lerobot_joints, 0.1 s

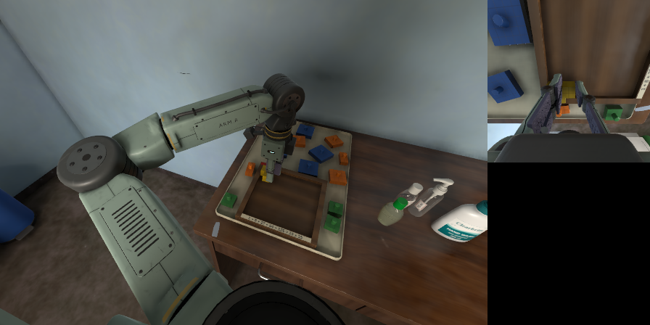R joints -72 96 79 119 -101 -97 44, 634 84 52, 0 0 -100, -100 5 0, 23. Torso joints 567. Base. Camera 231 27 517, 65 23 -73, 34 -94 0
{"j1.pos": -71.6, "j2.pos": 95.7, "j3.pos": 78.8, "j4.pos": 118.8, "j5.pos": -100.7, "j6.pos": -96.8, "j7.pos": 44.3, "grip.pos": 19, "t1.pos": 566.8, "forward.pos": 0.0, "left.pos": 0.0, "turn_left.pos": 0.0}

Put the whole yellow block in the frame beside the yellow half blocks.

{"j1.pos": -71.6, "j2.pos": 95.7, "j3.pos": 78.9, "j4.pos": 118.8, "j5.pos": -100.6, "j6.pos": -96.8, "j7.pos": 44.3, "grip.pos": 27, "t1.pos": 566.7, "forward.pos": -0.1, "left.pos": 0.0, "turn_left.pos": 0.0}
